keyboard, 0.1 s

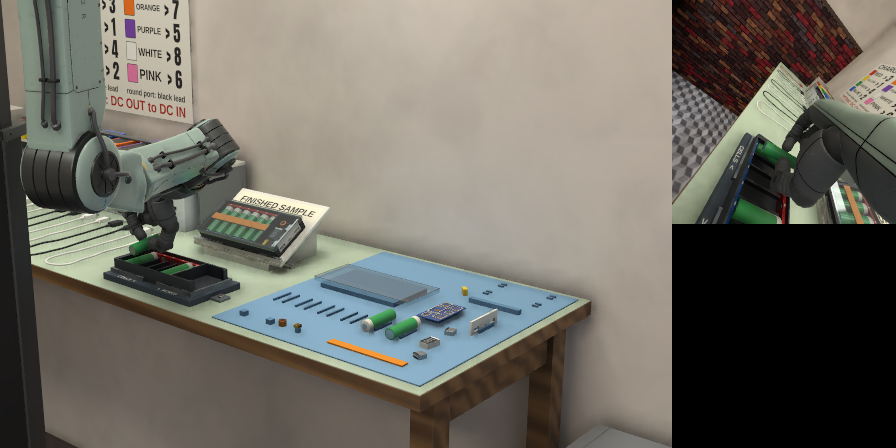R -314 542 1757, -10 96 25, -69 -25 68, 4, tips 23 40 129, 24 71 131, 8 54 76, -13 52 68. Camera 596, 0 28 96, 100 0 0

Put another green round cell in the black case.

> d1 f6 x4
